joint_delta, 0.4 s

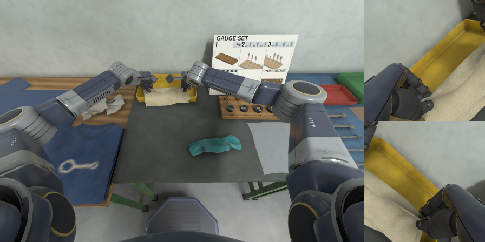R joints 15 81 -94 66 48 -51 57, 669 -13 83, 13 5 -99, 97 17 14, 0, tips 15 40 125, 22 52 126, 4 49 126, -12 47 122, -28 49 109. L joints 38 76 -87 73 53 -48 35, 670 169 82, 13 -6 -99, -97 17 -14, 0, tips 16 -36 125, 22 -50 126, 3 -51 125, -13 -47 122, -28 -49 109. Torso joints 571. Base. Head 0 54. Camera 108 1 582, 58 0 -82, 0 -100 0

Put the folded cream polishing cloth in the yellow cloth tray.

R469493492420508551473500t502521492i498486495m501494497r500500500l500501500 L462489507422502545466500t501480493i498512495m501505498r500500500l500500500
